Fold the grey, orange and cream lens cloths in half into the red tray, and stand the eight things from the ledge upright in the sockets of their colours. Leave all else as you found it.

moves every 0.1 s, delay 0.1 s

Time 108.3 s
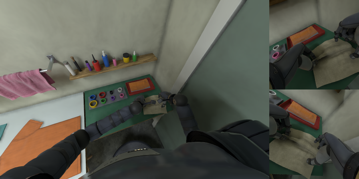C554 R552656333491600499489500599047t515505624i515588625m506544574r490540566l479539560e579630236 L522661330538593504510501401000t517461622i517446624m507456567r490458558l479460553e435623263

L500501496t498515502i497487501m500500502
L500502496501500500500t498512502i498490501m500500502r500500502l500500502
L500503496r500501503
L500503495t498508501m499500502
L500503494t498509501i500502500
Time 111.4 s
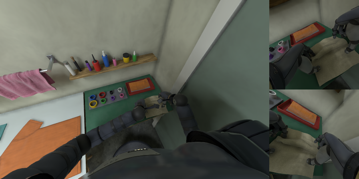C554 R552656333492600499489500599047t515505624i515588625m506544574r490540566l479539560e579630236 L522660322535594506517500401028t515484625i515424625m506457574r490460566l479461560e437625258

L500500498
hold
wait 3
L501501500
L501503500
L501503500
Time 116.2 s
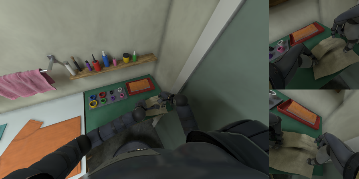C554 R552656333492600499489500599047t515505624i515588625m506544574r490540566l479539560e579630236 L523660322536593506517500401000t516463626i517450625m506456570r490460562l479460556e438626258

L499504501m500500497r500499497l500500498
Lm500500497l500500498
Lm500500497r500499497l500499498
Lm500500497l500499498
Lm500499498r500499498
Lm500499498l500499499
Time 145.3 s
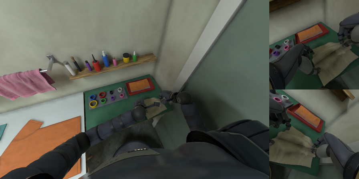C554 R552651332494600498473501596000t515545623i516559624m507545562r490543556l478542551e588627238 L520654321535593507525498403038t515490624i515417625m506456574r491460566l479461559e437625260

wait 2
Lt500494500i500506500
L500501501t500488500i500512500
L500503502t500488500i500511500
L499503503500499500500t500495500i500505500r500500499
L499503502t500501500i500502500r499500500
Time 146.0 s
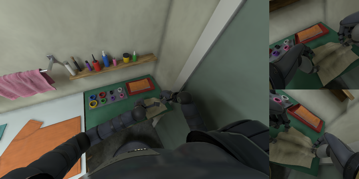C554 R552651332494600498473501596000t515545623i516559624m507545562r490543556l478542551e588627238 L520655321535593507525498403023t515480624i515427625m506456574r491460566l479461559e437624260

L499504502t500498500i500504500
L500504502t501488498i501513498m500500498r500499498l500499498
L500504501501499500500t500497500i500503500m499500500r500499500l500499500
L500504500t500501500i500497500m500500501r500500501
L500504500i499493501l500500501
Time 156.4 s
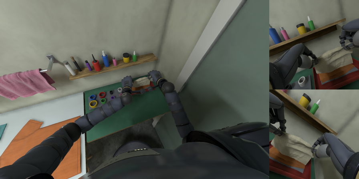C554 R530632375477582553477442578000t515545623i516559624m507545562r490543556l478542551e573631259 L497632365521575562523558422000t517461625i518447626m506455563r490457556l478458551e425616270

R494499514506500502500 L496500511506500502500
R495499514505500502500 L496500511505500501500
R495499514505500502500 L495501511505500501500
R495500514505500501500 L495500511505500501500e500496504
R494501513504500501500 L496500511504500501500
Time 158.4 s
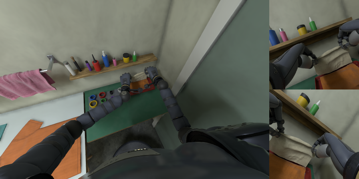C554 R524631388472571565479429568000t515546623i516559624m507545562r490543556l478542551e570630267 L493632376517566573521571432000t517461625i518447626m506455563r490457556l478458551e427615272

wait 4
L500502499
R500501499 L501504498
R500502498 L501505497
R500503498 L501506496
R500503498 L501507496
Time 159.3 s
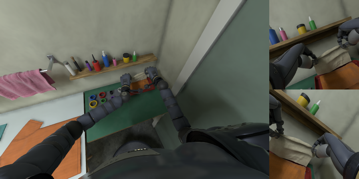C554 R524632388472571565479430568000t515546623i516559624m507545562r490543556l478542551e570630267 L493634375517566573521571432000t517461625i518447626m506455563r490457556l478458551e427615271

R500504497 L501507496499500500500
R501506497499500500500 L501505497
R501507497498500499500 L501505497498500500500
R502508497498500499500 L501505498498500500500
R501508497498500499500 L501504498498500499500
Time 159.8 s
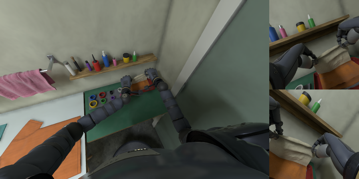C554 R525635387473572564479431569000t515546623i516559624m507545562r490543556l478542551e570631266 L493637373517567572521569431000t517461625i518447626m506455563r490457556l478458551e427617270

R501508497498500499500 L500504498498500499500
R500508498497500499500 L500505499497500499500
R500508499497500499500 L500505499497500499500
R500508499497500499500 L501504499497500499500
R501506499 L501503499
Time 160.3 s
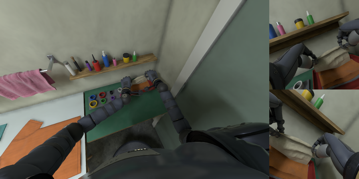C554 R525639385474575561478434572000t515546623i516559624m507545562r490543556l478542551e571631265 L494640372518570569522566428000t517461625i518447626m506455563r490457556l478458551e428617270

R501504499499500500500 L500502499499500500500
R500502500
hold
hold
hold
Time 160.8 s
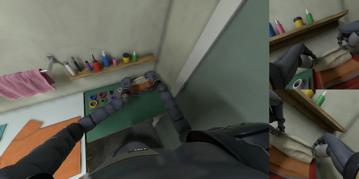C554 R525641385474576559478436573000t515546623i516559624m507545562r490543556l478542551e571631265 L494641372519571568522564427000t517461625i518447626m506455563r490457556l478458551e428617269

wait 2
R500502500499500500500 L500501502499500500500
R500505501 L499503503
R500507501498501499500 L499505503498499499500
R500506501498501499500 L499507502e500498503
R501505500497500499500 L500506500497500499500e499498503
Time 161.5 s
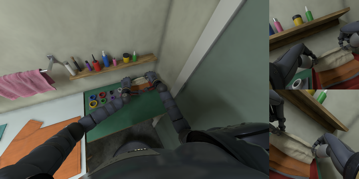C554 R525643385475578558478437575000t515546623i516559624m507545562r490543556l478542551e570631265 L493642373519572566523563425000t517461625i518447626m506455563r490457556l478458551e428617270

R501505498495500498500 L500505499495500498500
R502505496495500498500 L501504498495500498500
R502504495495500499500 L501505498495500499500
R502503495495500499500 L501505497495500499500
R501502496495500498500 L501504497495500498500
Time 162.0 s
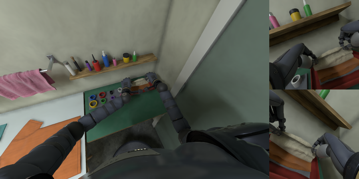C554 R526646384477583551476444580000t515546623i516559624m507545562r490543556l478542551e570631265 L494646372520577560524556421000t517461625i518447626m506455563r490457556l478458551e428616271

R501503496495500498500 L501504497495500498500
R501503497495500498500 L500504497495500499500
R502503497495500499500 L501504497495500499500
R502503496495500499500 L501504496495500499500
R502503496495500498500 L502503496495500498500
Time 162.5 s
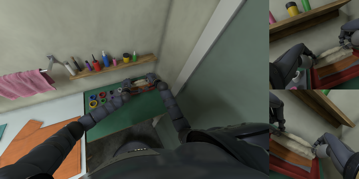C554 R527648381480588543475452584000t515546623i516559624m507545562r490543556l478542551e570631266 L494648370523582553526548416000t517461625i518447626m506455563r490457556l478458551e428616271

R501503497495500498500 L502503496495500498500
R501503497495500498500 L501504497495500499500
R501503496495500499500 L501504497495500499500
R501503496495500499500 L501503497495500498500
R501503496495500498500 L501503497495500498500
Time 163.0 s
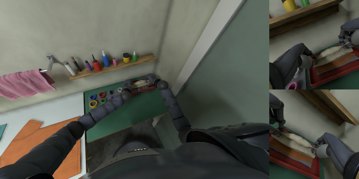C554 R528650379482592535474461588000t515546623i516559624m507545562r490543556l478542551e570630267 L495650368525586545527539412000t517461625i518447626m506455563r490457556l478458551e428616271

R501502497495500498500e497500503 L501503497495500499500
R501502497496500499500 L501503497496500499500
R501502498496500499500 L501502498497500499500
R501502498497500499500 L500501499497500499500
L500500499
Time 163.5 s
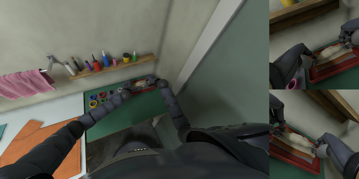C554 R528651377484595528473469591000t515546623i516559624m507545562r490543556l478542551e570630269 L496652366527588539528532409000t517461625i518447626m506455563r490457556l478458551e428615272

hold
hold
hold
R501500499501500500500 L500501499501500500500e498498501
R501500498502500501500 L500501498502500500500
R501500497503500501500 L501501496503500501500
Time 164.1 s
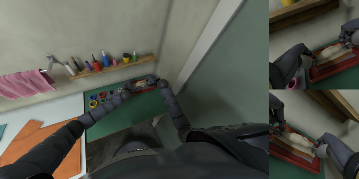C554 R529651377485595528473469591000t515546623i516559624m507545562r490543556l478542551e570630268 L496652366527588539528531409000t517461625i518447626m506455563r490457556l478458551e428615272

R502501496504500501500 L502501494504501501500
R502501496505500501500 L502501493505501501500
R502501496505500502500 L501501494505500502500
R502501495505500502500 L501501494505500502500
R502502495505500501500 L502501494505500501500
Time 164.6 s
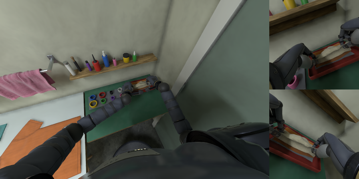C554 R529652375482592535474461588000t515546623i516559624m507545562r490543556l478542551e571631264 L497653363525585546526539412000t517461625i518447626m506455563r490457556l478458551e427617269

R502502495505500501500 L502501494505500501500
R502502496504500501500 L502501494504500501500
R502502496503500501500 L501501495503500501500
R501501497502500501500 L500501497503500501500
hold
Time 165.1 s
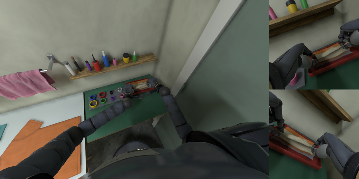C554 R530653373480589542474454585000t515546623i516559624m507545562r490543556l478542551e573632258 L497653361524582552526546415000t517461625i518447626m506455563r490457556l478458551e428620266

R500500500501500500500
hold
hold
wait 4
Rt502509496i502489496m500500502r500499502l500499501 Lt499494497i499507497m500501503r500501502l500501501
Rt500491501i500502500m500499507r500499504l501498505 Lt498507499i497491500m500501506r500501503l501502505
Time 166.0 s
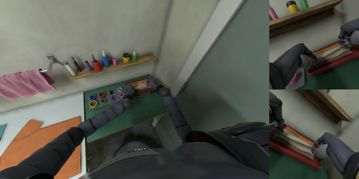C554 R530653373480588543474453584000t515546623i516559624m507545562r490543556l478542551e573632257 L497653361524582553525547415000t517461625i518447626m506455563r490457556l478458551e428620265

Rt500479502i499511502m500500507r500497507l500499506 Lt499515499i498485499m500501510r500502508l500501506
Rt500477502i499513502m500499509r500498507l501498507 Lt499516500i498480500m500500509r500501505l501501507
Rt500484501r500499505 Lt500511500i499487499m500500505
Ri500503500r500500502 Li499495500r500500502l501501503
Rt500499500r500500502 Lt500501500
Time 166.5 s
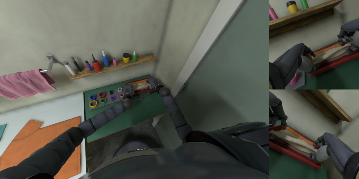C554 R530653373480588543474453584018t515524625i515571626m507543573r490540564l479539559e573632257 L497653361524582553525547415019t515476624i515429626m507456574r490459563l478460558e428620265

Lr500500502
Lr500500502
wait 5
R501499498 L501499498
R501497496 L502497496
R502495494499499501500 L502495494500499501500
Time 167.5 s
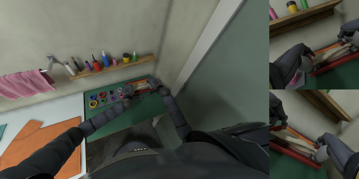C554 R530653373480588543474453584020t515523625i515571626m507543574r490540566l479539559e573632257 L498653360524582553525547415020t515478624i515429626m507456574r490459566l479461560e428620265

R503494492 L502493492499499501500
R504492492 L503491492
R503491491499500499500 L502491492499500500500
R503491491 L502490492499500499500
R503491492499500500500 L501490493499500499500e496498502
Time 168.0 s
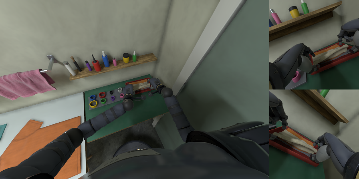C554 R532649369479589542474454585020t515523625i515571626m507543574r490540566l479539559e575631254 L499649357523582552526546415020t515478624i515429626m507456574r490459566l479461560e427621264

R503490493498500500500 L501490494498500499500
R502489494 L501489494
R502489494498500499500 L501489495498500500500
R502490495 L501490495
R501492496 L501492496499500500500
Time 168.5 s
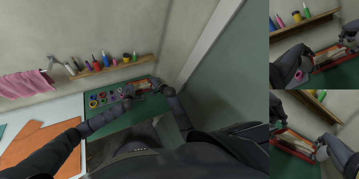C554 R533644365480590539474457586020t515523625i515571626m507543574r490540566l479539559e577631253 L499644353524584549526543414020t515478624i515429626m507456574r490459566l479461560e426620265

R501494497499500500500 L500494497499500499500
hold
hold
L500500500
hold
hold
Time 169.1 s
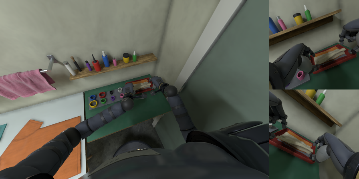C554 R534641364480590538473458587020t515523625i515571626m507543574r490540566l479539559e578631253 L499641352524584548527542413020t515478624i515429626m507456574r490459566l479461560e425620265

R499500502 L500500502
R498500504 L500500504
R497500507501500500500 L500500507501500501500
R497500509 L501501509
R497500509501500500500 L501502510502500500500
R497500509501501500500 L500503510
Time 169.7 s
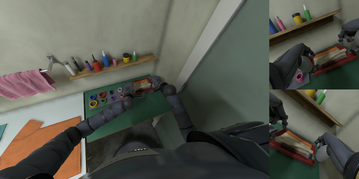C554 R533641366480590539473457586020t515523625i515571626m507543574r490540566l479539559e577631256 L500642355523584549526543414020t515478624i515429626m507456574r490459566l479461560e426619266

R496500509502501500500 L499504509501500500500
R496500509 L499504508501501501500
R497502508501500500500 L499505507
R498502508501500501500 L499505507501500500500
R498503507501500501500 L499506506502500500500e501499503
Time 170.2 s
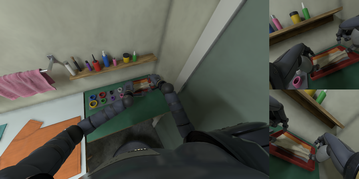C554 R531642371481589541474455586020t515523625i515571626m507543574r490540566l479539559e574631259 L499644359523583551525545414020t515478624i515429626m507456574r490459566l479461560e428619267

R498504507501500500500 L499508505e501499502
R498506506501500500500 L499509505e502500501
R498507506 L499509505e503500501
R498508506 L499508505501500500500
R498507506501500500500 L498507505
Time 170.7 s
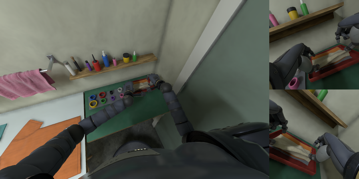C554 R530644375480588542474454585020t515523625i515571626m507543574r490540566l479539559e573631261 L499648363523582552525546415020t515478624i515429626m507456574r490459566l479461560e429618268

R498508505 L498507505
R498509504 L498506505
R498509504 L498505505
R498509504 L498505504
R499509503 L498505504
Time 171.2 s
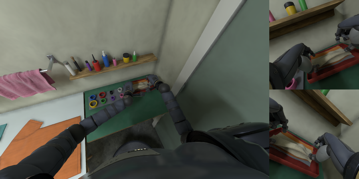C554 R529649378480588543474453585020t515523625i515571626m507543574r490540566l479539559e572631263 L498651365523582553525547416020t515478624i515429626m507456574r490459566l479461560e430618268

R499508502 L498505503
R499507501 L499504502
R500505501 L500503502
L500502501
hold
